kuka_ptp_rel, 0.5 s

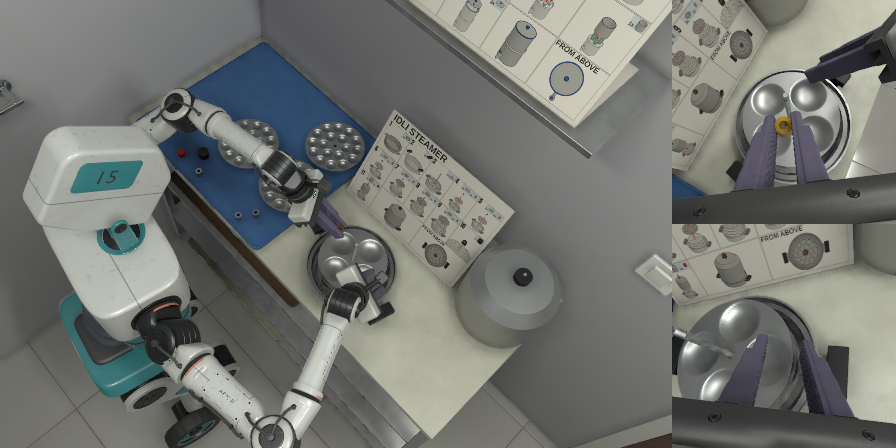R joints 126 78 -117 112 -89 56 46, 537 -334 985, 60 24 -77, -6 -94 -34, 38. L joints 114 -5 -88 69 -84 68 30, 514 -201 1078, 38 -43 -82, -75 -66 0, 17. Torso joints 289. Base. Camera 55 -707 2394, 31 35 -88, 82 -57 6

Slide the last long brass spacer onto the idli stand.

L: PTP_REL {A1 -0.63, A2 -2.25, A3 1.12, A4 -4.66, A5 1.40, A6 0.43, A7 -5.22}
L: GRIP(0.0)
